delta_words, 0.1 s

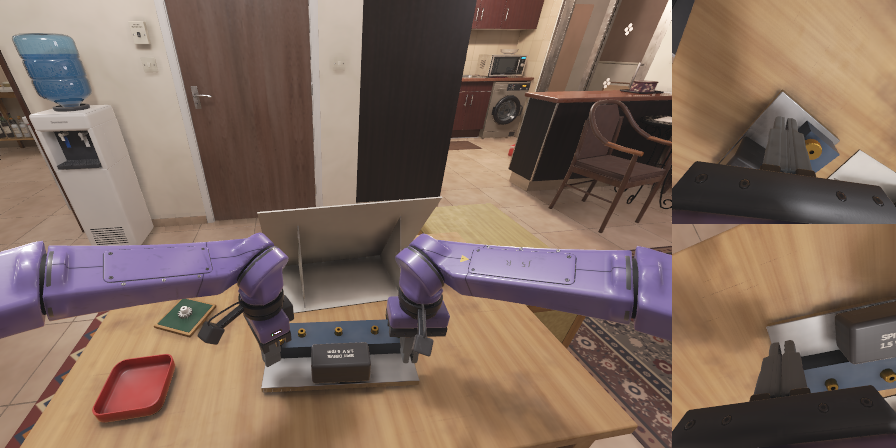R 137 496 373, 0 100 1, -100 0 -1, 5. L -118 487 361, 0 100 0, -56 0 83, 2. Base. Camera 568, 0 50 86, 100 0 0

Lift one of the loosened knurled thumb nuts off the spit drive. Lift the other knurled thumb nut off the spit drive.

R left 3 up 22 away 20 ccw 1 open 19 L up 12 away 8 cw 16 open 13 B500500500
